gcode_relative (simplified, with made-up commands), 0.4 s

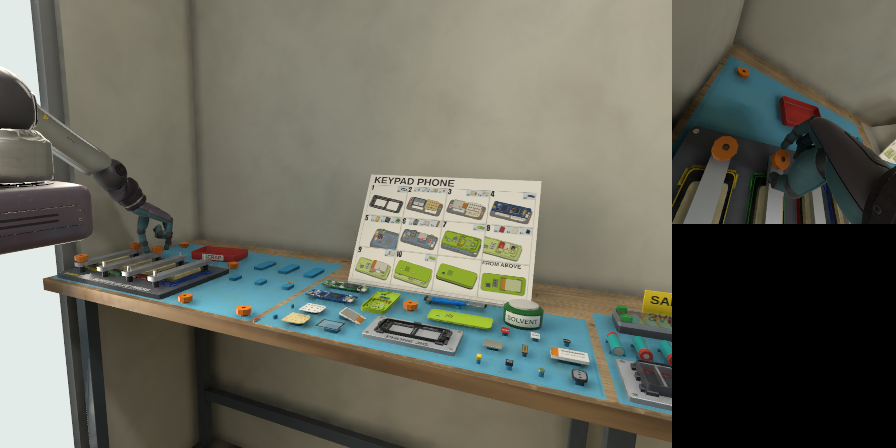R 570 276 855, 0 0 -100, 95 -31 0, 25, tips 16 20 125, 16 74 126, 7 44 69, -10 41 61, -22 40 55. Base. Camera -267 -685 1130, 89 43 -17, 44 -90 2

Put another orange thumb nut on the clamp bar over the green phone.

G91 G1 X0.0 Y0.2 Z5.9 A0.0 B0.0 C0.0 S23.1
M100 (middle) -1.0 -1.2 3.2
M100 (ring) 0.1 0.5 1.3
M100 (little) -0.5 0.1 1.3
